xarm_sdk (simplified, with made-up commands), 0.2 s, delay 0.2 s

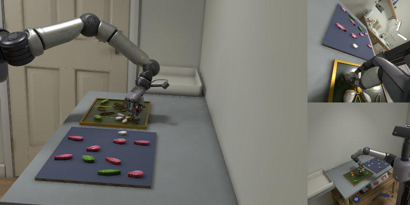R 319 -502 40, -1 0 -100, -96 30 1, 5, tips 13 27 104, 14 50 105, 5 38 53, -8 36 47. Base. Camera -894 -1115 520, 87 38 -30, 42 -91 5
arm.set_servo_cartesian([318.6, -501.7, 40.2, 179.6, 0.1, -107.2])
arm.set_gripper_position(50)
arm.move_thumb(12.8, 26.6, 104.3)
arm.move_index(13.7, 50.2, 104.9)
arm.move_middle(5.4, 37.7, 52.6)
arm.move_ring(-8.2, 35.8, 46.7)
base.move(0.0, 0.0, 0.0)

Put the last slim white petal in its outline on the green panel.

arm.set_servo_cartesian([323.0, -503.9, 29.2, 180.0, 0.1, -108.0])
arm.set_gripper_position(0)
arm.move_thumb(13.7, 36.7, 101.5)
arm.move_index(15.0, 40.3, 101.6)
arm.move_middle(5.4, 37.7, 52.5)
arm.move_ring(-8.2, 35.8, 46.6)
